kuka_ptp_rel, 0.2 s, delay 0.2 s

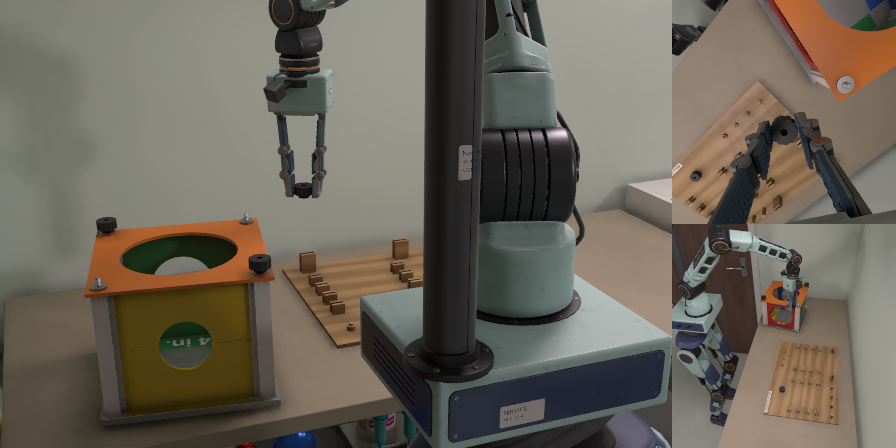R joints 21 36 45 93 -28 62 -119, 540 100 274, 0 0 -100, 49 87 1, 30. Torso joints 438. Base. Camera -800 486 696, 90 -29 -33, -32 -95 -2

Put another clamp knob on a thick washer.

PTP_REL {A1 -2.49, A2 2.32, A3 1.93, A4 -2.11, A5 -2.49, A6 1.30, A7 -7.89}
GRIP(0.0)
